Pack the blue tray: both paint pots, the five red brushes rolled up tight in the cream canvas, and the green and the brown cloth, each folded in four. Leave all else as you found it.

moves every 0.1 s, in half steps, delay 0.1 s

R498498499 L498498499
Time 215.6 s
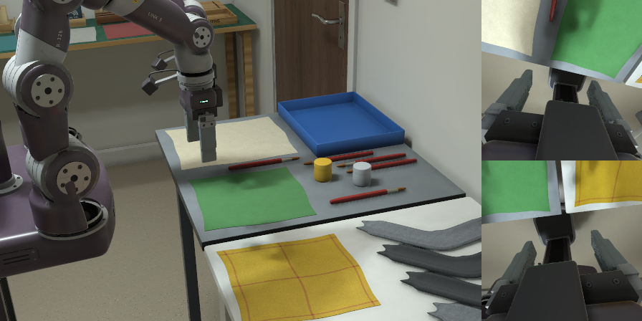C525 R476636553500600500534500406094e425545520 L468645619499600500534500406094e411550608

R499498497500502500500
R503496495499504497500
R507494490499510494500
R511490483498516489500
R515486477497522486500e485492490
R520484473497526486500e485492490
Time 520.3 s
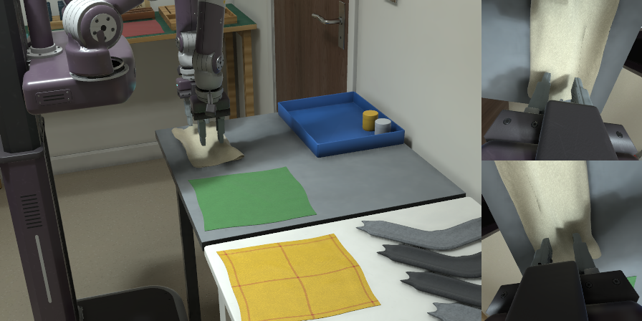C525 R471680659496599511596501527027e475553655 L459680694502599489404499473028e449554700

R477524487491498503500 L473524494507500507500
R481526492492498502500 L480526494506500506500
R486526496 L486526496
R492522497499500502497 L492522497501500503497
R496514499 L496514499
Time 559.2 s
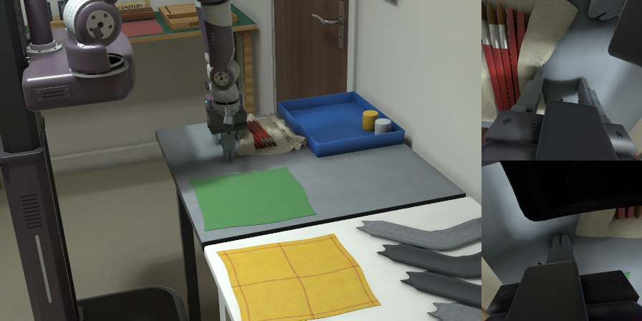C525 R483687652499600505596500527002e471561643 L481687682504600494404502473059e460562689

R508484513 L496480517
R516488523501500498500 L501488532501500498487
R521492530 L504494538
R523494531501500498505 L503496540499500497487
R523496531502500497500 L503496540
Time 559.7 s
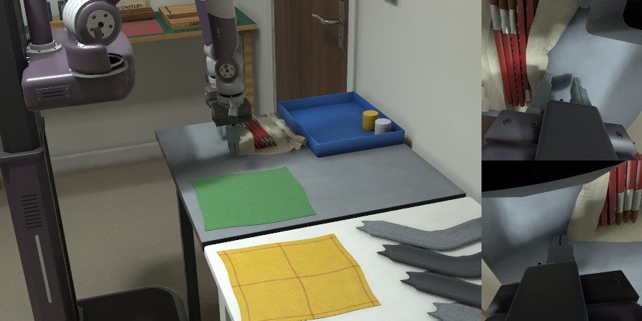C525 R488684658500600506596499527004e474558647 L481684690506600494404504473022e459559695

R523494531 L503496540501500498488
R524492530502500497500 L503494540
R524494530502500497500 L503496540501500498500
R523500527 L505500532
R519504522 L505506522
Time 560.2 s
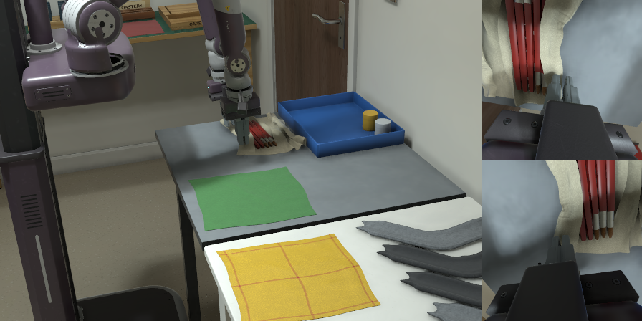C525 R494683666502600507596496527004e476559652 L483683699507600494404505473009e458559702

R513504513 L503506514
R507502507 L503504507500500500503
R503500502 L501502503501500498503
R500500500 L498500499501500498503
L498498499500500500495
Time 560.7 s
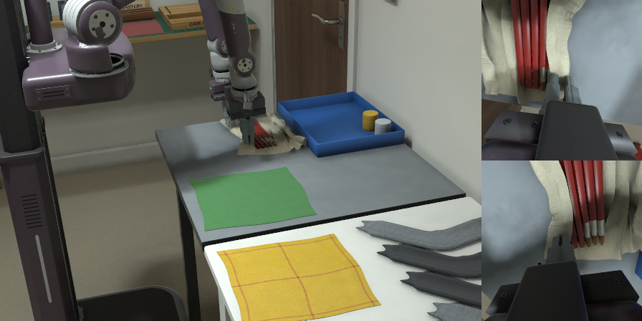C525 R496684668502600507596496527004e477560653 L484685701507600494404505473013e458561704

hold
hold
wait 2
R498500499 L498500499
R498502499 L498502499
R500506500 L498506499
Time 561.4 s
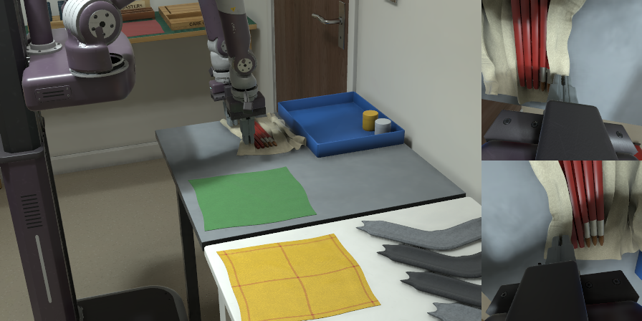C525 R497685668502600507596496527004e477560653 L484685701507600494404505473004e459561704

R500508500 L497508501502500501500
R500510500 L499510502
R500510500503500499500 L500510500
R498508499 L498506499500498500500
L498502499
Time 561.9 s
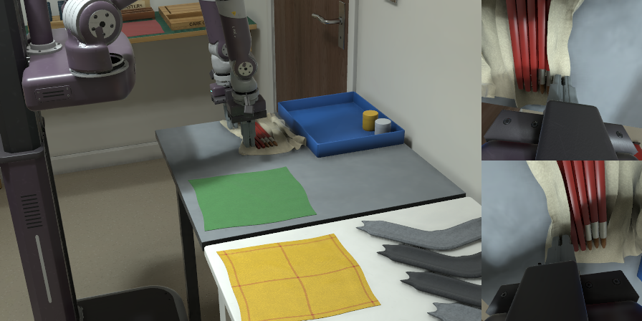C525 R497687668502600508596496527004e478563653 L484687702506600495404505473004e460563704

R498500499
hold
L498500499
hold
hold
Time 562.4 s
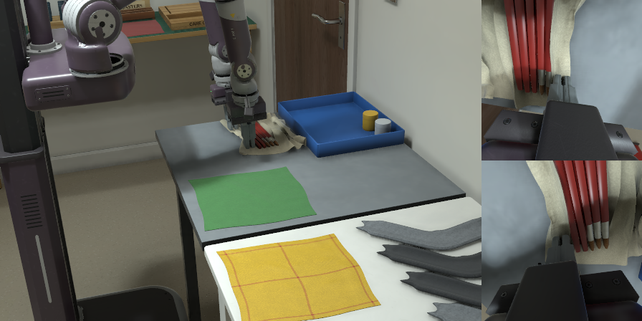C525 R497688668502600508596495527004e478563653 L484688702506600495404505472004e460563703

hold
hold
R497502501 L497500501
R497504501 L498504499
R498504499 L500504500
R500502500 L498504499
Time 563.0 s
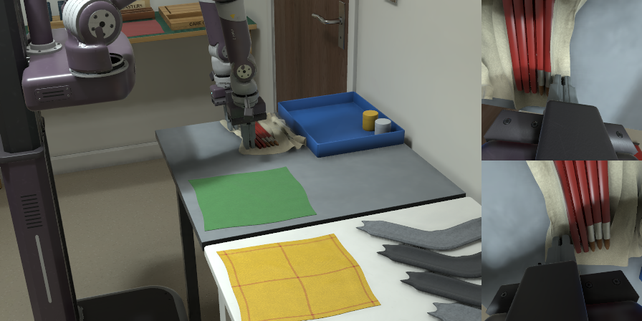C525 R497688668502600508596495527004e478564653 L484688702506600495404505472004e460564703

hold
hold
L500502500
hold
hold
R498502499500500500505 L498502499500500500507
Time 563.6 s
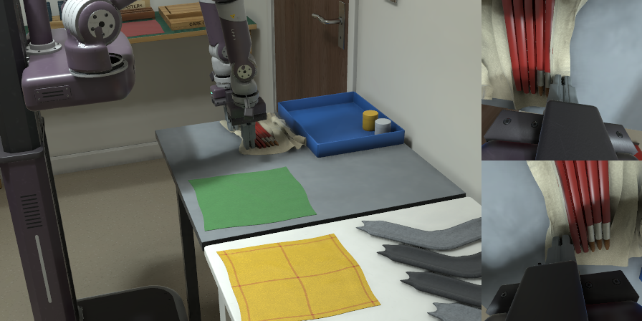C525 R497688668502600508596495527004e478564653 L484688702506600495404504472004e461564704

L496502499
R496502499500500500504 L492502497500500500506
R494502498 L491502496
R492502497500500500503 L491502496500502500507
R492502497 L491502496
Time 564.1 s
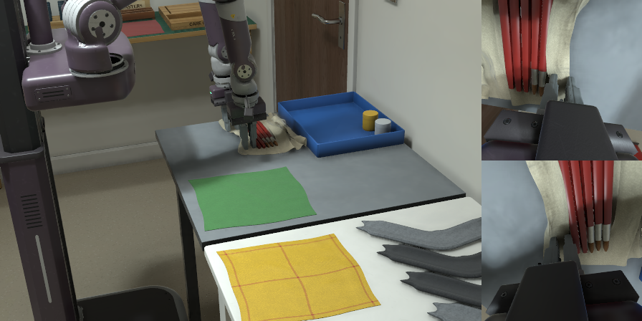C525 R497688668502600508596495527014e477564653 L483688701506600495404505472023e460564703

R494502498500500500504 L491502496500500500506
R494502498 L491502496
R494502498500500500503 L491502496498500499507
R492502497 L491502496
R492502497500500500504 L489502498500500500507
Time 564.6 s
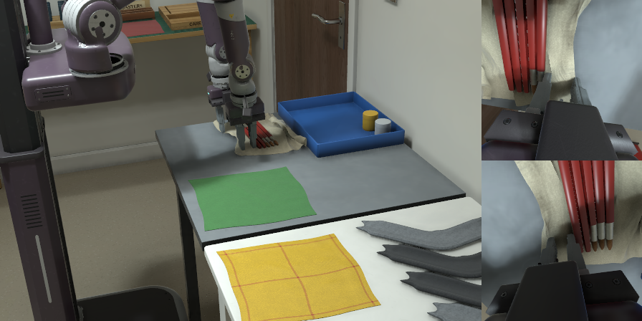C525 R496688668502600508596495527020e477564653 L482688701506600495404505473034e458564703

R494502498 L491502496
R494502498500500500504 L491502496500500500506
R494502498 L491502496
R494502498500500500503 L491502496500500500507
R494502498 L491502496
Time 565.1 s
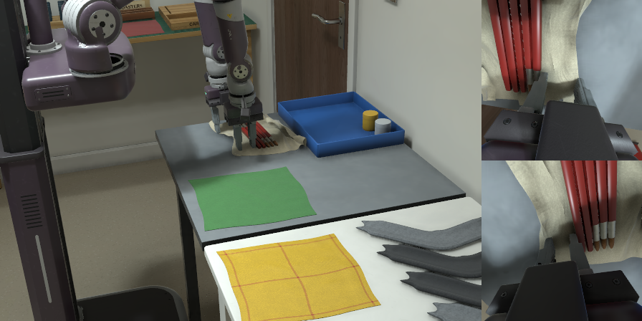C525 R494688668502600508596496527029e476563653 L480688700506600495404504473053e458563702

R494502498500500500504 L491502496500500500507
L491502496
R494502498500502500504 L491502496498500499506
R494502498 L491502496
R494502498501500498503 L491502496501500498507
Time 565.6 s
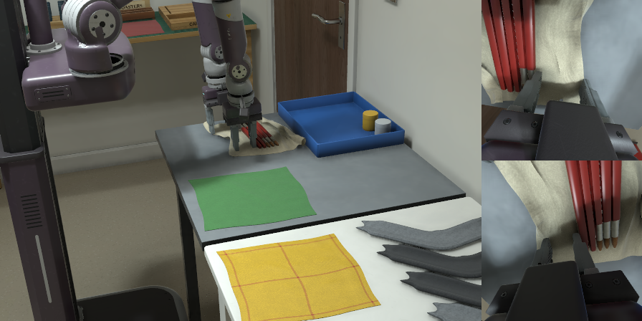C525 R493688667502600508596496527036e476563653 L478688699506600494404504473064e456563702

R494502498 L491502496501500498500
R494504498502500501504 L491502496500500500507
R494504498 L492502497
R494502498 L492502497
hold
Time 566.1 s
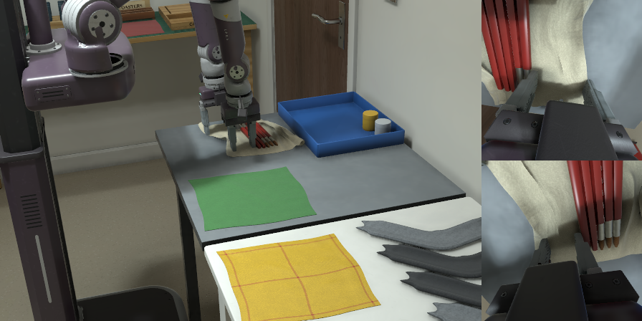C525 R492688667502600508596496527042e475563652 L476688699505600495404504473077e455563701

hold
hold
L498496499
L498492499501500498489
L504492501
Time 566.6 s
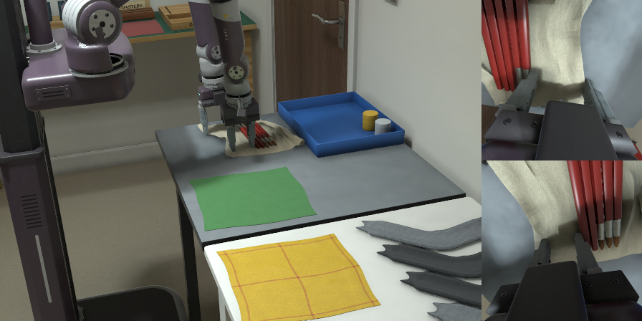C525 R492688667502600508596496527042e475563652 L475687699506600495404504473074e454562701

L509496501498500499486
L509498501
L508500503500500500500
L503502502
L500504500
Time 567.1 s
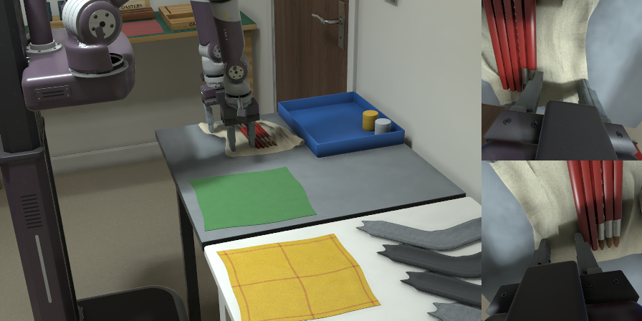C525 R492688667502600508596496527042e475563652 L478687699506600495404504473060e456562702

hold
L498502499
hold
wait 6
L498502499
hold
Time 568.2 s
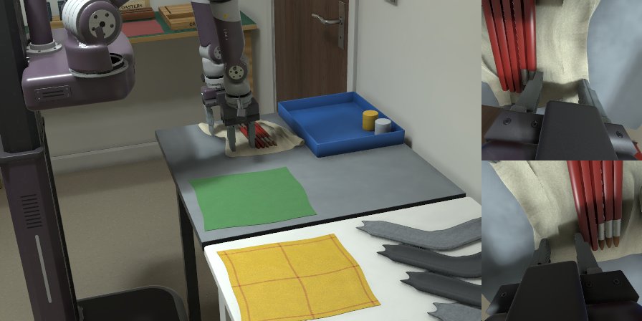C525 R492688667502600508596496527042e475563652 L478688699506600495404504473060e456563702

hold
R498502499501500498504 L498502499501500498503
L497502498
R496502499500500500505 L492502497500500500504
R494502498 L489502498
R494502498500500500504 L488502497498500499504
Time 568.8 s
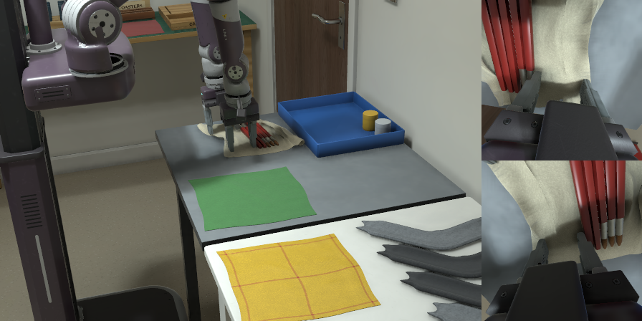C525 R492688667502600508596496527050e475563652 L477688699506600495404504473066e456563701

R494500498 L488502497
R492502497499500497505 L488502497501500498504
L491502496
R494502498500502500504 L491502496500500500504
R494502498 L488502497
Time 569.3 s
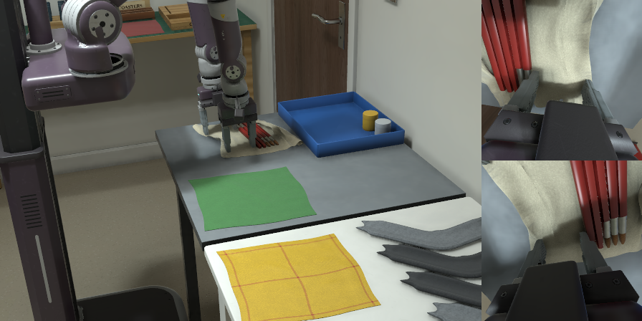C525 R491688667502600508596495527062e474563652 L475688698506600495404504473076e454563701

R492502497500500500505 L488502497500500500504
L488502497
R494500498501500498504 L491502496499500497504
R494502498 L491502496
R494502498501500498505 L488502497500500500504
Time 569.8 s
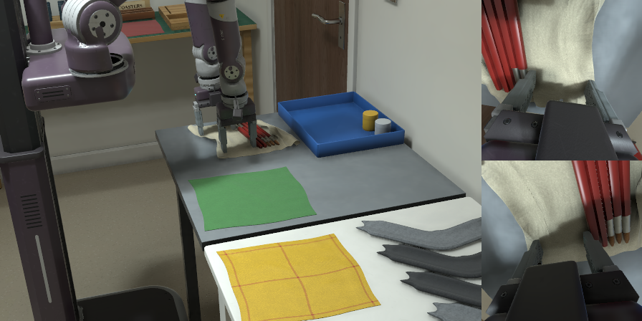C525 R489688666502600508596496527070e473563652 L473688698506600495404504473083e451563701

R492502497 L489502495500500500500
R494502498500500500504 L491502496501500498504
R494502498 L489502498
R494502498501500498505 L489502498501500498504
R493500500 L491502496
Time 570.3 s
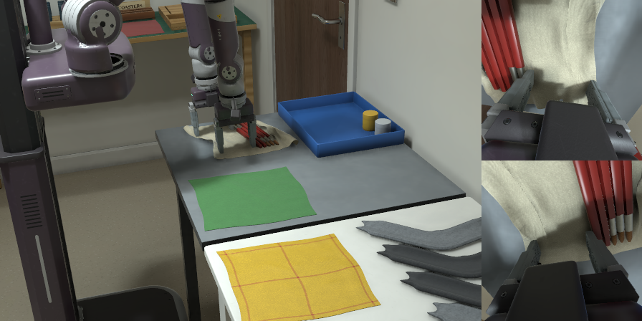C525 R488688666502600508596496527082e472563652 L470688697506600495404504473094e450563700

R493502500 L489502495
L492502497
R498502499
L498502499498500499500
hold
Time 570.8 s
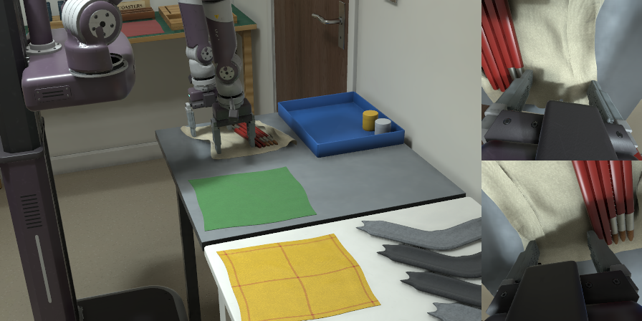C525 R487688666502600508596496527082e471563651 L469688697506600495404504473094e448563700

hold
hold
R496500499 L496502499
R492502497 L492502497
R489502498 L488502497
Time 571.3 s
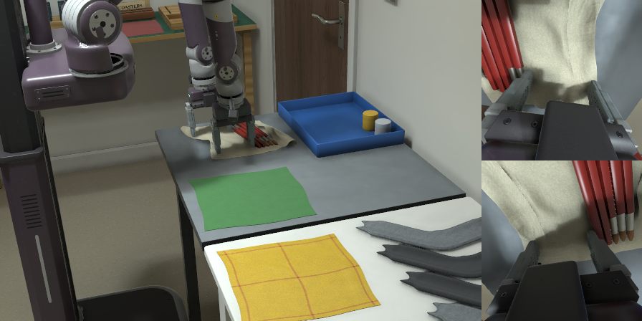C525 R487688666502600508596496527082e471563651 L468688696505600494404504473093e448563700

R486502496 L486502496
R484502495 L483502496
R482502495 L482502495
R480502494 L482502495
R480502494 L482502495
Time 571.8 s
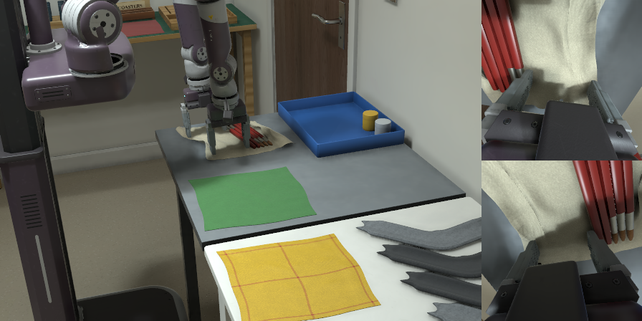C525 R483688664502600508596496527082e467563650 L465688696506600494404504473094e444563699

R480502494 L482502495
R480502494 L481502492
R482502495 L480502494
R482502495 L482502495
R482502495 L482502495
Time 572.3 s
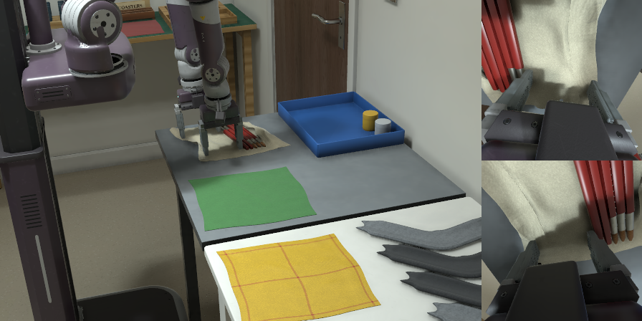C525 R478688663502600508596496527082e463563649 L460688694506600494404504473094e440563698

R480502494 L482502495
R482502495 L482502495
R484502495 L484502495
R488502497 L486502496
R489502498 L491502496
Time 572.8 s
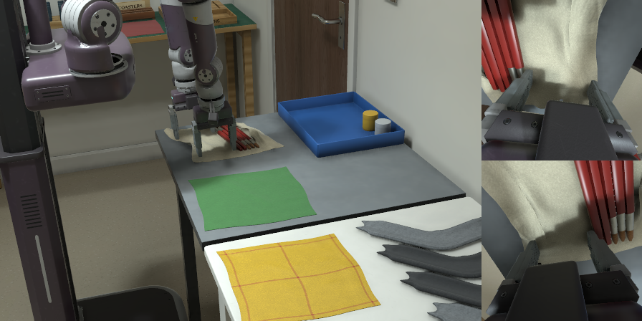C525 R474688662502600508596496527082e460563647 L457688693506600494404504473093e437563698

hold
hold
hold
R500494500500500500500 L498494499
R503486499500500500497 L502486501501500498497
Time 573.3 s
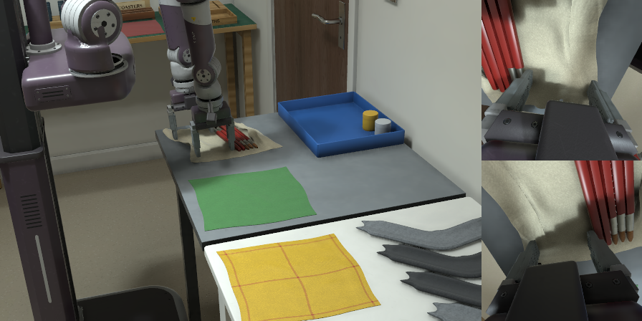C525 R474688662502600508596496527083e459562648 L456687693505600494404504473094e437562698

R511470502 L509470504
R517460504500500500495 L516462505500500500492
R532466509 L532466509
R546480513499500502494 L549480513499500502493
R557490518 L560490518
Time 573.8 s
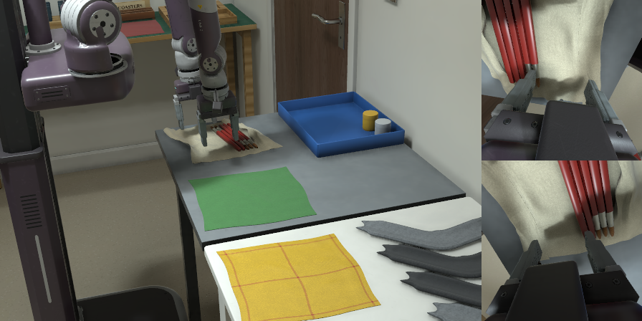C525 R480680664501600508596496527068e466555650 L463680695506600494404504473077e443555699

R561494520499500502494 L565494521499500502493
R563496520499500502500 L566496519
R563494520499500502494 L565496518502500501493
R563494520 L565496518
R562494519500500500495 L565494518500500500495
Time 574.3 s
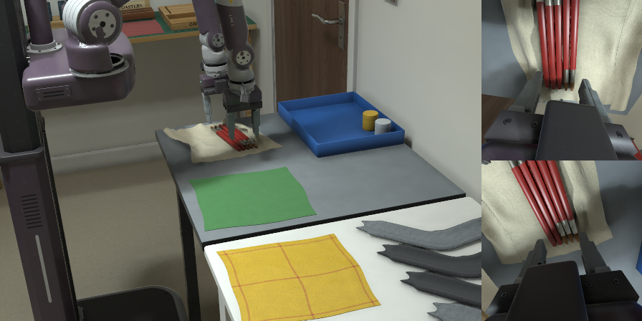C525 R497680669499600507596499527056e477556652 L480679700503600494404502473063e456555703

R557494518 L560494518
R550494516e507510497 L551494517500500500500e525512514
R536496511 L537496512
R522498507500500500500 L524498506500500500500
R509498504 L511498502
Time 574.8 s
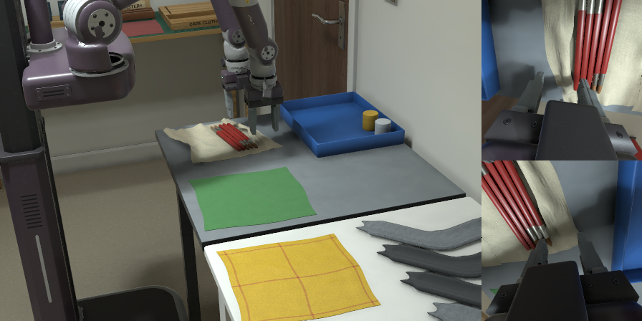C525 R508679672498600506596500527051e480560651 L492679704502600494404501473058e461558706

hold
hold
hold
R503502499500500500494 L502502497500500500493
R506504502501500498480 L508504495500500500477
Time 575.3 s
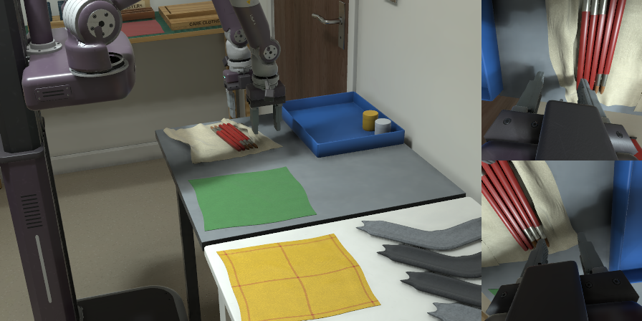C525 R509679673498600506596500527046e480561651 L493679704503600494404501473057e461558706

R515508503 L515508495501498498500
R521512504502500497484 L522512493501498498481
R526518505 L524518492499500497500
R524520506502502497500 L523522491
R515524503 L516524494
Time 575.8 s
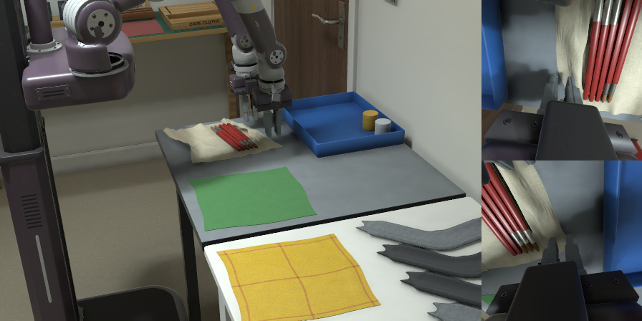C525 R515683674500600508596498527015e482566651 L499683703504600494404502473015e464564705

R504524501 L505524496501500498500
R498520499 L498520499
R497512501 L496512499
L497504501
R498500499
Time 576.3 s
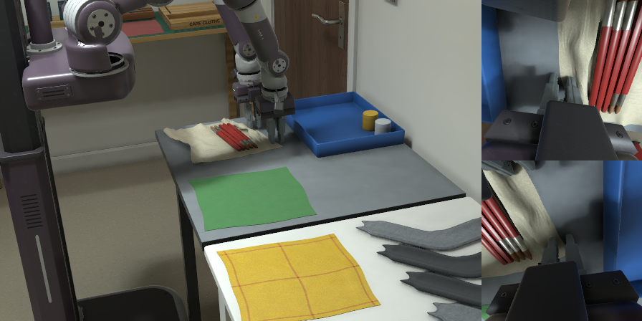C525 R515688674501600508596497526015e483571652 L499688702504600494404502473015e465568704

R498500499 L498500499
hold
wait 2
R498500499 L498500499
R498502499 L498502499
L498502499
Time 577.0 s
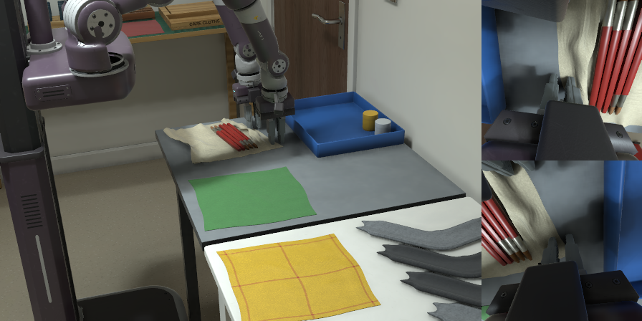C525 R515688674501600508596497526015e483571652 L499688702504600494404502473015e465569704

L498502499
R500500500
R500502500 L502502501
R502502501 L503502502
R503502502 L508502503
